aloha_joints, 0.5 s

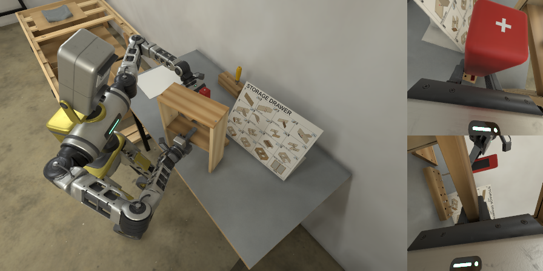R joints 89 16 -118 112 -53 -37 46, 382 166 175, 31 95 0, 0 0 100, 15. L joints 79 109 -83 131 95 -41 -7, 377 351 164, 62 -32 -72, -46 -89 0, 42. Torso joints 367. Base. Camera 596 -438 1001, -16 58 -80, 96 27 0
[1.377, 1.898, -1.447, 2.293, 1.661, -0.715, -0.114, 0.38, 1.546, 0.286, -2.062, 1.963, -0.922, -0.643, 0.804, 0.13, 0.367, 0.000, 0.000, 0.000]

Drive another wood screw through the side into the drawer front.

[1.352, 1.828, -1.456, 2.241, 1.606, -0.682, -0.076, 0.29, 1.552, 0.284, -2.063, 1.965, -0.912, -0.642, 0.799, 0.00, 0.368, 0.000, 0.000, 0.000]
